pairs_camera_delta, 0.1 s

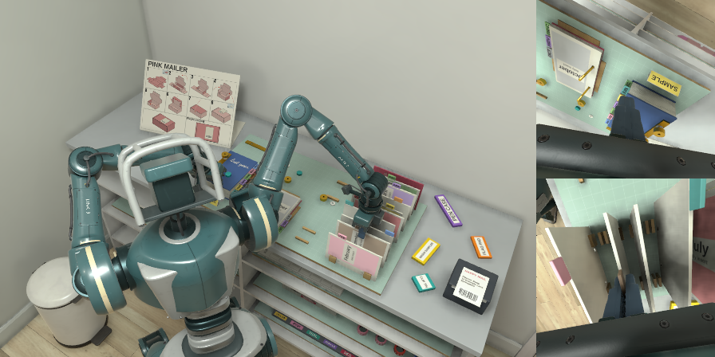R 293 170 1426, -2 72 69, 54 -58 61, 3. L -165 20 1552, 31 47 83, -90 -12 41, 0. Base. Camera 1233, 1 -72 -69

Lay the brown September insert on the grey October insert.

R: position x=-1 y=-13 z=-11 rotation rx=+0.0 ry=+0.1 rz=+0.0 grip=-3 | base forward=+0 left=+0 turn_left=+0.0
